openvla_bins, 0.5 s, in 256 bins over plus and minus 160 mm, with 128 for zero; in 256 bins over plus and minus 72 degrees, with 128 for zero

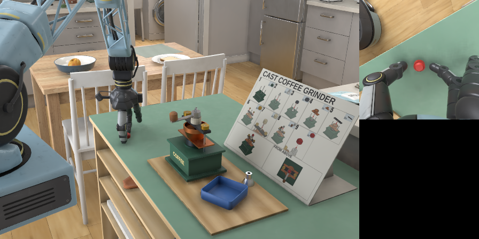R -197 47 1508, 0 92 39, 8 -39 92, 54, tips 0 -41 176, 30 117 163, 0 36 178, -30 114 165. Camera 1445, 0 -92 -39

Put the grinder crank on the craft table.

137 99 105 128 133 130 114 128 124 128 128 128 128 128 135 128 128 131 125
